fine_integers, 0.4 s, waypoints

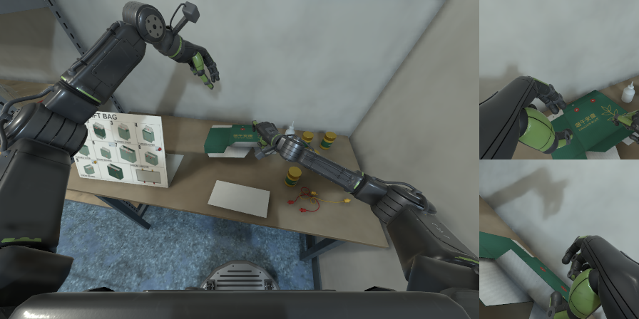R 624 -71 919, 50 26 -83, 77 31 56, 29, tips 14 17 106, 16 78 108, 6 44 75, -10 40 66, -21 39 59. L 644 90 1154, -1 -41 -91, -98 18 -7, 31, tips 15 -24 124, 24 -70 126, 6 -70 125, -10 -40 66, -22 -39 60. Base. Head 0 50. Camera 101 0 1394, 64 0 -77, 0 -100 0
62386,-7074,91869,15219,23010,7455,2873,1357,1716,10639,1625,7776,10754,580,4403,7471,-962,3982,6596,-2103,3916,5931,64350,8988,115407,17897,-21834,4602,3108,1501,-2374,12445,2388,-6971,12565,649,-6994,12534,-983,-4022,6609,-2159,-3910,5999,0,0,0,-12,8713

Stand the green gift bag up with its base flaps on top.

66167,-7277,97746,15171,22944,7487,2975,1510,1566,10655,1615,7770,10746,579,4335,7406,-972,3977,6592,-2167,3902,5936,64367,8987,115412,17893,-21830,4606,3091,1514,-2389,12445,2384,-6965,12567,648,-7013,12540,-969,-4055,6657,-2141,-3911,6012,-11,14,4,3,8707
